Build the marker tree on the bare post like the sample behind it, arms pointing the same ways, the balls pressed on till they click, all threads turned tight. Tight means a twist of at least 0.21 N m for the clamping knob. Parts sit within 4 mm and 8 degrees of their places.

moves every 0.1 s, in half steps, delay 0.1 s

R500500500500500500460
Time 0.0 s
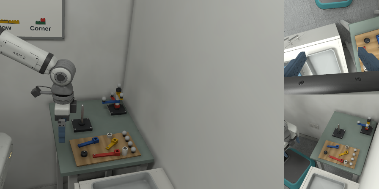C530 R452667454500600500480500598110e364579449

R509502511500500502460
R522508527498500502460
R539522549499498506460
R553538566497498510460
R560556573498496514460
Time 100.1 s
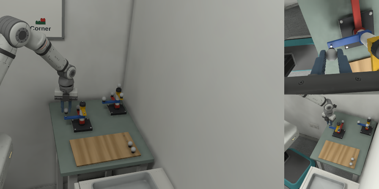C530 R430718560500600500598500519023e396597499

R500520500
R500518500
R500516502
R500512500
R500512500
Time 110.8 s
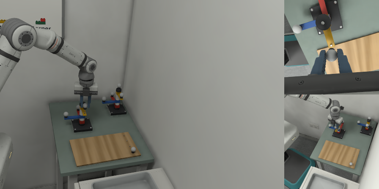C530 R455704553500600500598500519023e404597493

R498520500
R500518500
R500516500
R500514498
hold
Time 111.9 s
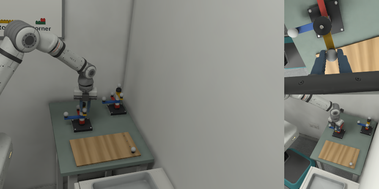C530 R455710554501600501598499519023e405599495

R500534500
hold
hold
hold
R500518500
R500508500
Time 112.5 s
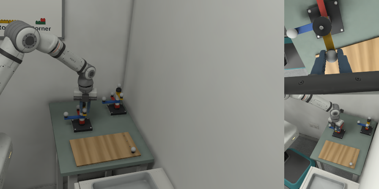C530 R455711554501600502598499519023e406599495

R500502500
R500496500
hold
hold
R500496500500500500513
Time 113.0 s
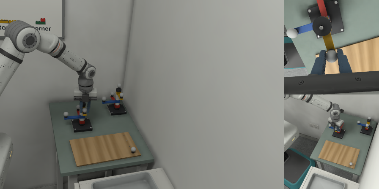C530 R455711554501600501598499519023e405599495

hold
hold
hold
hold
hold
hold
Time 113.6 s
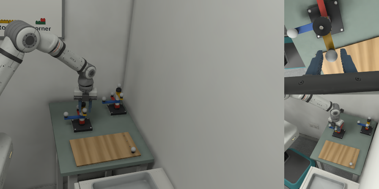C530 R455710554501600501598499519036e405599495

hold
R500478500
R502456498
R513448492
R530462484
R563480474
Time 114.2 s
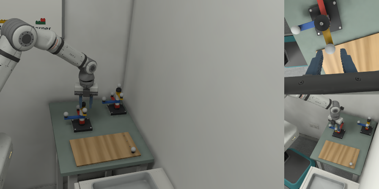C530 R457702553501600501598499519036e404597492

R588496462
R607510454498500500500
R615524451
R616532449
R614540449500500500500
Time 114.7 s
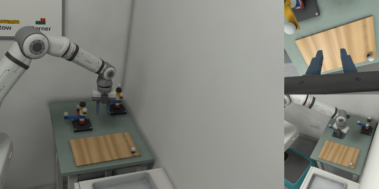C530 R481704542500600500598500519036e415601490

R612546449
R611552451
R605556454
R595558457
R578554466
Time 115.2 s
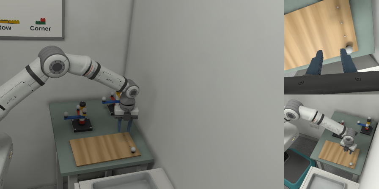C530 R509717530500600500598500519036e435616488

R563548474
R544536482
R527526488
R513512492
hold
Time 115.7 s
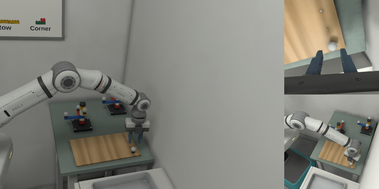C530 R522727524500600500598500519036e445630487

hold
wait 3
R498500502
hold
hold
hold
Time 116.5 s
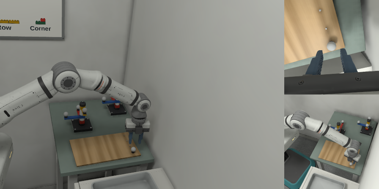C530 R522727524500600500598500519036e446630487

R498520500
R498540500
R498552500
R500544500
R500534498
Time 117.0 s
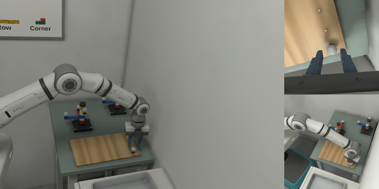C530 R522733524500600500598500519036e447633487

R500524500500500500500
R500514500
hold
hold
hold
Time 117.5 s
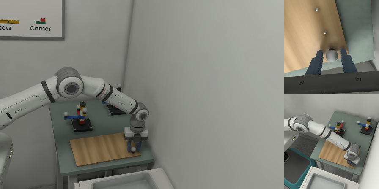C530 R522739524500600500598500519036e449636488

R500498500500500500464
hold
hold
hold
hold
hold
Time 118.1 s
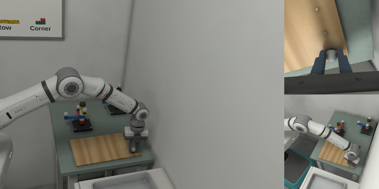C530 R522739524500600500598500519023e449636488

hold
hold
R498478500
R496454501
R483430510
R464420521
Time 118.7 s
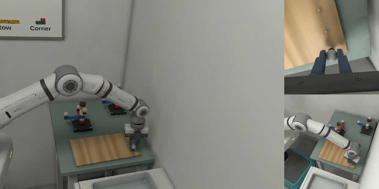C530 R522733524500600500598500519023e447633488

R442418534
R425420542
R412428550
R406436555
R405444557
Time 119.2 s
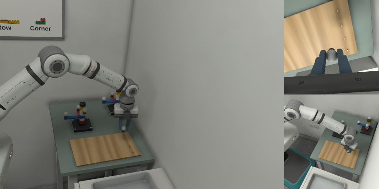C530 R504713534501600500598499519023e434617489

R403448557
R401452557
R399456558
R399460558
R399462560
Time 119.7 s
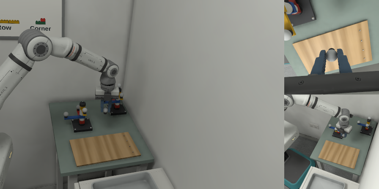C530 R479701549500600500598500519023e417604492

R401466557
R406472555
R419478547
R434486539
R453494528
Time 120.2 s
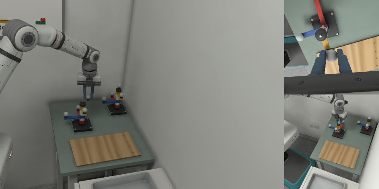C530 R455694563500600500598500519023e404598495

R468500518
R485502508
R494500503
hold
hold
R499516506
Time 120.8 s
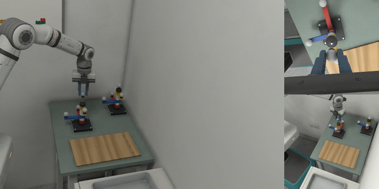C530 R449693566500600500598500519023e400597497

R497530510
R497534508
R499524504
R500520500502500500500
R500518500
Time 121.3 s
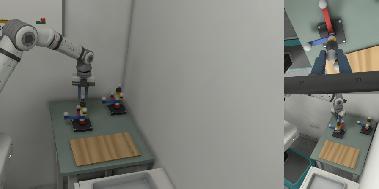C530 R449700568500600500598500519023e402600499

R500516500
R500512500
R500514500
hold
hold
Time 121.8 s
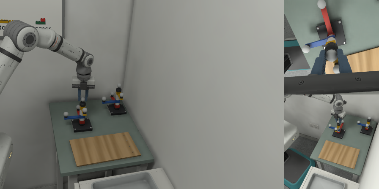C530 R449703568500600501598500519023e402600500

hold
R498510500
R498518500
R498528500
R498534500
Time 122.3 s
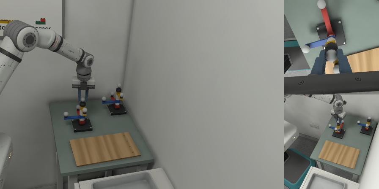C530 R449703568500600502598500519023e403601500

R498536500
hold
hold
hold
R498518500
R498508500
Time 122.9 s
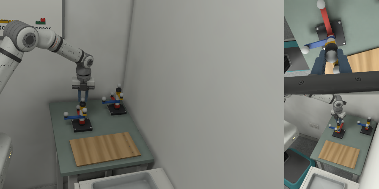C530 R449704568501600502598499519023e403601500

R498502500
R498496500
hold
R498494500
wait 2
R498494500500500500513
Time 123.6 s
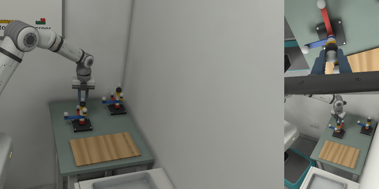C530 R449704568500600501598500519023e402601500

hold
hold
hold
hold
hold
R500488498
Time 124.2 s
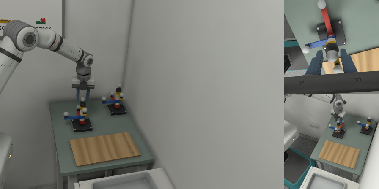C530 R449703568500600501598499519036e402600500

R500464498
R509444493
R521438479
R543442456
R564446433
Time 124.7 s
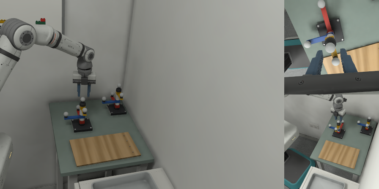C530 R451694566500600501598499519036e401598496

R582456417
R587466412
R582476419
R569484428498500500500
R553494445
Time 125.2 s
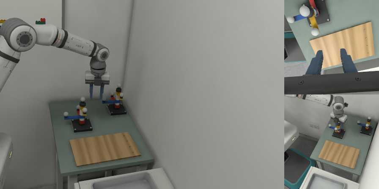C530 R470683547500600502598500519036e406594486

R538504463
R521506479
R509504491
hold
hold
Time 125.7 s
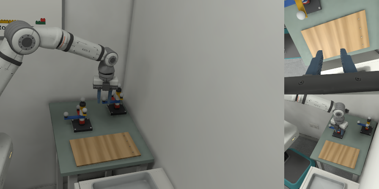C530 R479683537500600501598500519036e410595483

R498500500
hold
hold
hold
hold
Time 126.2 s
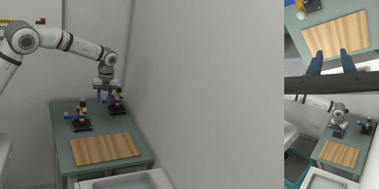C530 R479683537500600500598500519036e410595483

hold
hold
hold
hold
hold
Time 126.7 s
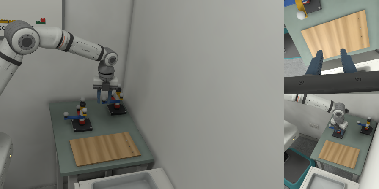C530 R479683537500600500598500519036e410595483

done
